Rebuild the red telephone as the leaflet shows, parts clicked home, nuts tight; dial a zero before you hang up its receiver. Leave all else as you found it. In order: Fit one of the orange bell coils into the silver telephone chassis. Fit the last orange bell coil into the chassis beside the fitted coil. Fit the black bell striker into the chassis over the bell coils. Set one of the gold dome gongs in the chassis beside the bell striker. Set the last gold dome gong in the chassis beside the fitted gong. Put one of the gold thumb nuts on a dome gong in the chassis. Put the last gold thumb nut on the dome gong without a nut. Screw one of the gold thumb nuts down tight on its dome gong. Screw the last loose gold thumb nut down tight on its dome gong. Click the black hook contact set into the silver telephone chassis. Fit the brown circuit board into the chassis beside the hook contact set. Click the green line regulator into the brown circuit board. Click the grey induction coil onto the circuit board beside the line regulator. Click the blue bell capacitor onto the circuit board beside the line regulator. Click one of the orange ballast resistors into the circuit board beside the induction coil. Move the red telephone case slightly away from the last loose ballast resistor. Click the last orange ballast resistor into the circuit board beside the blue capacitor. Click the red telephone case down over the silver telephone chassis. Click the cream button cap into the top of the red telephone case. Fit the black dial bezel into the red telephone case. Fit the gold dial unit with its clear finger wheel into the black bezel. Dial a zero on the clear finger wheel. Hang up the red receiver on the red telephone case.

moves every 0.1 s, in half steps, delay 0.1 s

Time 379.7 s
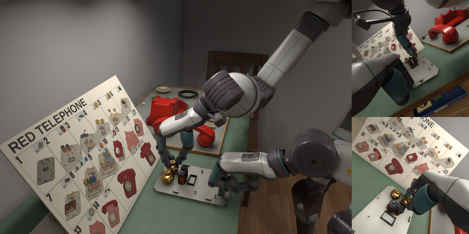C527 R497612407495600502401495514006t518542653i535572655m508565653e582595498 L532620379475596510591527469000t530446600i525437654m508446593e672581318

R499486498500452500500t500496500i500503500m500504500
R498494501499426498500t501494500i499507500m500511501e473476589
R500500503499408498500t502497500i499506500m500511501
R498502504499400498500t503499500
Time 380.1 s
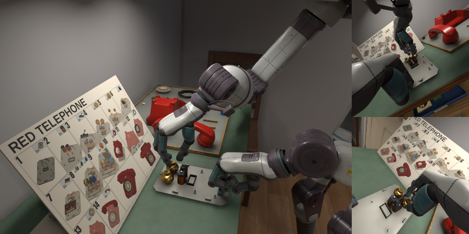C527 R497610407495600500406495465018t519537653i534577655m508575653e576590515 L532620379475596510591527469000t530446600i525437655m508446593e672581318

R497502502498400497500
R497500502496404495500m501501501
R497500502495408496500i500499500
R494500502495410496500
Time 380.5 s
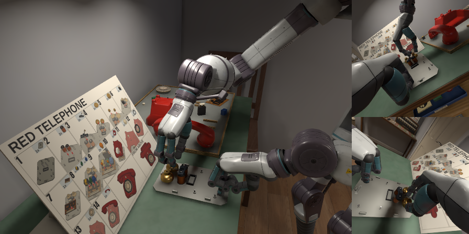C527 R497610407497600498453496412020t521538653i534578655m509578655e565577529 L532621379475596510591527469000t530446600i525436655m508446593e672581318

R494500502498412497500 Li499497500
R494500502498412497500
R494500499499410496500
R496500498499418496500
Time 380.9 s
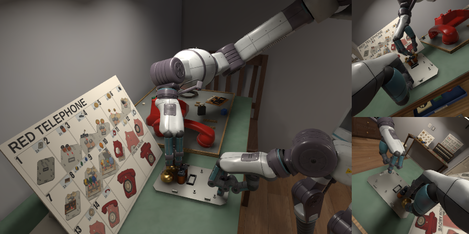C527 R497610407500600496517496401019t521538653i534577655m509578655e554567525 L532621380475596509591527469000t530446600i525436655m508446593e672581318

R496500498498434497500
R499502498500456497500
R497500500502480499500 Li499498500
hold
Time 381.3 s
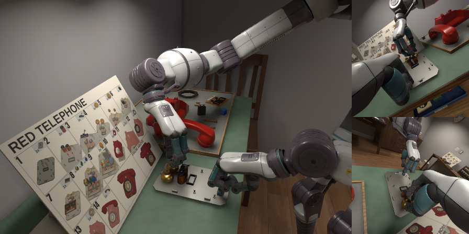C527 R497610407502600496549495413019t521538653i534577655m509578655e549563516 L532621379475596510591527469000t530446600i525436655m508446593e672581318

hold
R500502500
hold
hold
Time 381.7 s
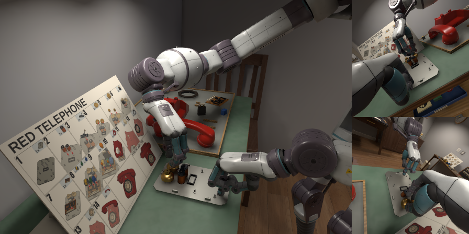C527 R497610407502600496549496413019t521538653i534577655m509578655e549563516 L532621379475596510591527469000t530446600i525437654m508446593e672581318

R499510498499498498500 Li500498500
R499516498
R499516498
R499510498i500498500m500498500
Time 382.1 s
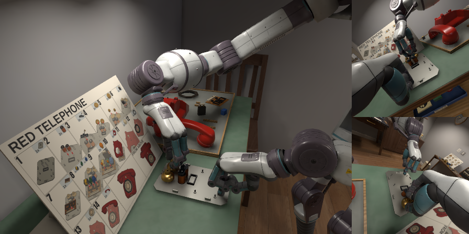C527 R497612407503600496550495413019t521538653i534577655m509578655e549563515 L532620379475596510591527469000t530446600i526438654m508446593e672581318

Rt500504501i500495500m500494500
R499504498503502500500 Li499497500
R499504498503504500500t500504500i500494500m500495500
R499502498500504500500t500506500i500495500m500495500
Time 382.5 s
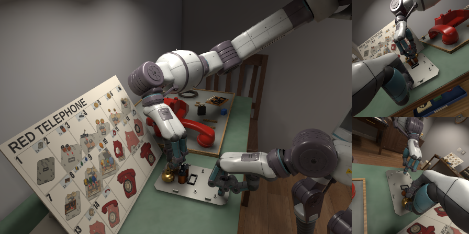C527 R497613407503600497548496413011t521540654i534572655m509572655e549563515 L532620379475596510591527469000t530446600i525438654m508446593e672581318

Rt500501500i500494500m500495500
R497502500500506500500i499500500m500494500
R497504500500522500500t500506498i499497499m499498499
R498504501500542500500t501512497i499496498m499498498
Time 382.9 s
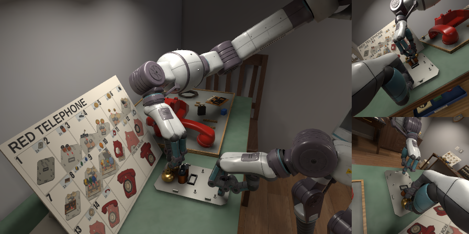C527 R497612406502600496542495409009t521540654i534570655m509568655e550564517 L532621379475596510591527469000t530446600i525437654m508446593e672581318

R501504502500564500500t501511497
R502504499500580500500t502509498m500497498
R502504499500586500500t503509498m500496498
R502502499501584502500t503510498i499496499m500495498
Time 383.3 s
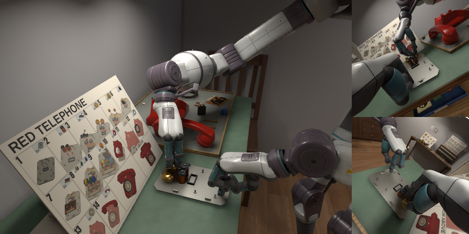C527 R497613407500600496489496401007t519541654i534568655m509570654e558570528 L532620379475596510591527469000t530446600i525438654m508446593e672581318

R503504498501584502500t504511497e548544514
R502504496500584503500 Li499496500
R501504494500588503500t504513497i498494498
R501504494501592502500
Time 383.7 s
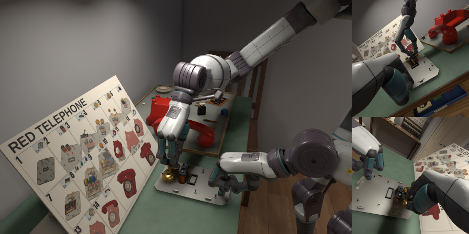C527 R497613407497600497433496426006t519542654i534568655m509568653e568580528 L532620379475596510591526469000t530446600i525438654m508446593e672581318

R501504494501594502500t505515496m499496499
R501504494501596502500 Li499495501
R499504496502588503500
R499504496504570502500
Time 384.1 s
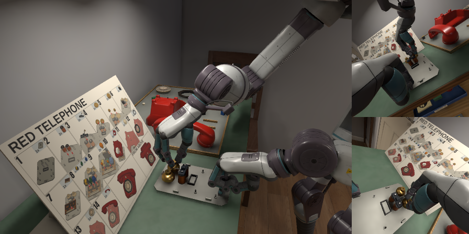C527 R497612407495600499401495485005t519543654i533567655m508568654e578592510 L532620379475596509591526469000t530446600i525438654m508446593e672581318

R499504498503546500500t503508498i499497499m500498499
R499504498t500501500i500499500m500500499
R499502498t500499500i500500499m500501500
R499500498502496499500t500499500i500500499 Li499495501
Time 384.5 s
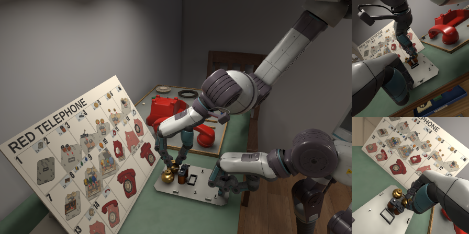C527 R497612407495600501400495504007t518542654i534569655m508569654e580594503 L532620379475596509591526469000t530446600i525438654m508446593e672581318

R499494498500488500500t500499500i500501500m500501500
R499488498500472500500t500499500m500501500e484486539
R500488500500448500500t500495500i499504500m500504500
R497494502499426498500t502495500i500508500m500508500
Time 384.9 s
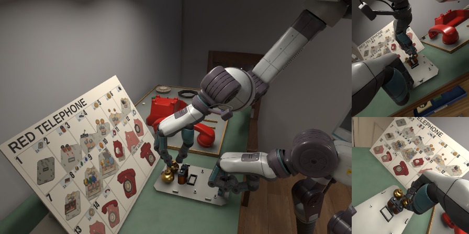C527 R497610406495600500402495483010t518540654i534570655m508571654e577591510 L532620379475596510591527469000t530446600i525437654m508446593e672581318

R498502504499412498500t502498500m500507501
R497500502499406498500t502500499m501504500
R497500502498406497500
R495500504495410496500t501501500
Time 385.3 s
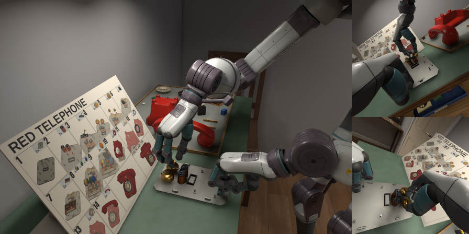C527 R497611407496600499434497425020t520538653i534578655m509578654e568580527 L532621379475596510591527469000t530446600i525437655m508446593e672581318

R495500504495412496500
R494500502498414497500
R493500500498414497500
R494500499498412497500 Li499497500
